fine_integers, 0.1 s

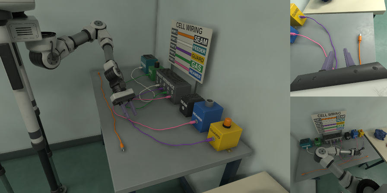R 527 -329 90, 9 -71 -70, -99 -13 0, 32. Base. Camera 190 -971 583, 48 74 -48, 85 -53 3
52738,-32931,9033,18790,-16457,7897,3155,0,0,0

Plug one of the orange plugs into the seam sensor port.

48650,-34804,8125,17018,-17738,7205,3455,-2,0,1
